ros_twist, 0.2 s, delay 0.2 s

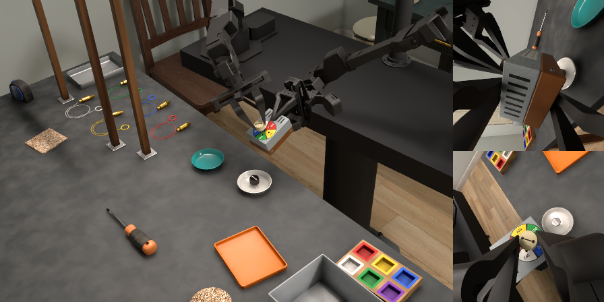R 427 3 171, -4 54 -84, 83 -44 -33, 23. L 368 12 134, 97 11 -21, -22 2 -98, 51. Camera 1207 769 970, -51 -59 -63, -71 70 -7

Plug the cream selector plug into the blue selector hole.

right_twist: {linear: {x: -0.004, y: -0.002, z: -0.001}, angular: {x: -0.01, y: 0.01, z: 0.01}}
right_gripper: {position: 0.019}
left_twist: {linear: {x: 0.002, y: 0.002, z: 0.008}, angular: {x: -0.02, y: -0.04, z: 0.02}}
left_gripper: {position: 0.047}
